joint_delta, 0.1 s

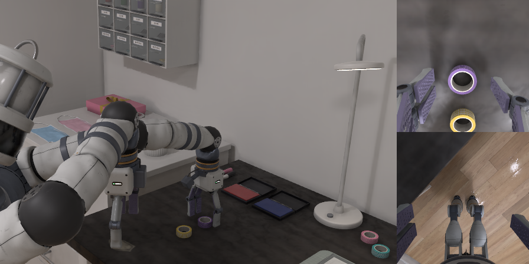R joints 151 9 93 89 125 98 -97, 343 22 218, 0 0 -100, 0 -100 0, 120. L joints 140 -1 -53 66 51 -71 -6, 507 426 30, 0 0 -100, 70 -71 0, 77. Torso joints 353. Camera 504 -892 771, -2 94 -35, 100 3 3

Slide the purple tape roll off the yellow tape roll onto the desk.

R499500500501500499500500 L533475466518504458493529
